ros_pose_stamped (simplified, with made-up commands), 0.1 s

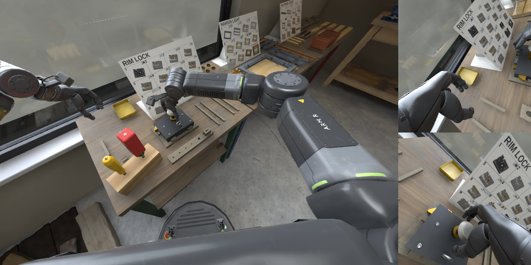R 557 69 89, -6 -11 -99, 82 55 -11, 71, tips 15 3 124, 24 89 125, 6 89 125, -10 41 65, -21 39 59. L 517 355 173, -9 -12 -99, -100 5 8, 46, tips 15 -17 124, 23 -77 125, 6 -77 126, -10 -40 66, -22 -39 59. Base. Head -7 51. Camera 102 -6 558, 57 -7 -82, -11 -99 1
right_pose: {position: {x: 0.5565, y: 0.0687, z: 0.0892}, orientation: {x: -0.468, y: -0.882, z: 0.062, w: 0.003}}
right_gripper: {position: 0.0707}
right_thumb: {thumb_x: 0.0154, thumb_y: 0.0034, thumb_z: 0.1240}
right_index: {index_x: 0.0238, index_y: 0.0892, index_z: 0.1255}
right_middle: {middle_x: 0.0059, middle_y: 0.0891, middle_z: 0.1254}
right_ring: {ring_x: -0.0097, ring_y: 0.0407, ring_z: 0.0654}
right_little: {little_x: -0.0210, little_y: 0.0389, little_z: 0.0591}
left_pose: {position: {x: 0.5167, y: 0.3546, z: 0.1731}, orientation: {x: 0.689, y: -0.721, z: 0.014, w: 0.073}}
left_gripper: {position: 0.0455}
left_thumb: {thumb_x: 0.0147, thumb_y: -0.0166, thumb_z: 0.1243}
left_index: {index_x: 0.0235, index_y: -0.0769, index_z: 0.1253}
left_middle: {middle_x: 0.0063, middle_y: -0.0773, middle_z: 0.1257}
left_ring: {ring_x: -0.0099, ring_y: -0.0405, ring_z: 0.0662}
left_little: {little_x: -0.0217, little_y: -0.0393, little_z: 0.0592}
base: {forward: 0.0000, left: 0.0000, turn_left: 0.000}
head: {pan: -0.114, tilt: 0.886}

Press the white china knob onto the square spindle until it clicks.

right_pose: {position: {x: 0.5564, y: 0.0688, z: 0.0899}, orientation: {x: -0.468, y: -0.882, z: 0.062, w: 0.003}}
right_gripper: {position: 0.0710}
right_thumb: {thumb_x: 0.0147, thumb_y: 0.0027, thumb_z: 0.1244}
right_index: {index_x: 0.0237, index_y: 0.0894, index_z: 0.1255}
right_middle: {middle_x: 0.0058, middle_y: 0.0893, middle_z: 0.1254}
right_ring: {ring_x: -0.0097, ring_y: 0.0407, ring_z: 0.0658}
right_little: {little_x: -0.0209, little_y: 0.0390, little_z: 0.0597}
left_pose: {position: {x: 0.5166, y: 0.3546, z: 0.1731}, orientation: {x: 0.689, y: -0.721, z: 0.014, w: 0.073}}
left_gripper: {position: 0.0457}
left_thumb: {thumb_x: 0.0146, thumb_y: -0.0168, thumb_z: 0.1243}
left_index: {index_x: 0.0234, index_y: -0.0770, index_z: 0.1253}
left_middle: {middle_x: 0.0063, middle_y: -0.0772, middle_z: 0.1257}
left_ring: {ring_x: -0.0099, ring_y: -0.0405, ring_z: 0.0664}
left_little: {little_x: -0.0210, little_y: -0.0397, little_z: 0.0586}
base: {forward: 0.0000, left: 0.0002, turn_left: 0.000}
